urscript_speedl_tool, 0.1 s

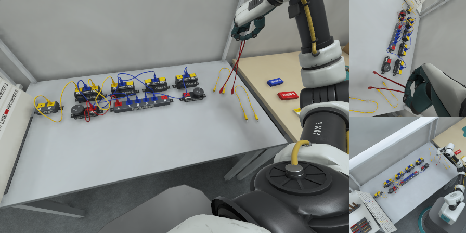R 250 256 537, 30 90 32, -94 23 24, 0, tips 17 40 108, 19 52 109, 6 45 63, -10 43 56, -22 42 50. Base. Head -29 50. Camera 1403, 2 80 60, 100 -3 0

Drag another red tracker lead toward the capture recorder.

speedl(in_tool([0.121, 0.083, 0.099, 0.51, -0.28, -0.52]), a=5)
rq_move(255)
set_thumb([0.002, 0.020, -0.010])
set_index([0.003, -0.010, -0.010])
set_middle([0.000, 0.000, 0.000])
set_ring([0.000, 0.000, 0.000])
set_little([0.000, 0.000, 0.000])
set_base([0.000, 0.000, 0.00])
set_head([0.00, 0.00])
